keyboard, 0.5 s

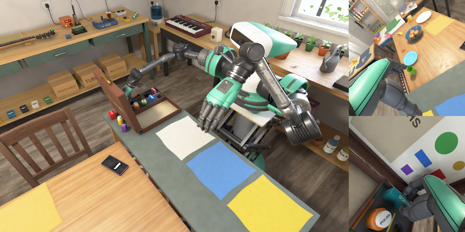R -348 870 1055, -12 98 13, -76 -1 -64, 15, tips 16 31 125, 24 61 126, 7 60 125, -10 43 56, -22 42 51. L 110 472 498, -1 100 0, 78 0 62, 96, tips 15 12 123, 21 -106 124, 4 -106 125, -13 -107 122, -28 -104 102. Base. Camera 1717, -3 68 73, 100 4 0

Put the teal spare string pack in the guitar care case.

R> f1 z11 thumb -1 -7 0 index 0 8 0 middle 0 10 1 ring 0 -2 4 little -1 -1 3
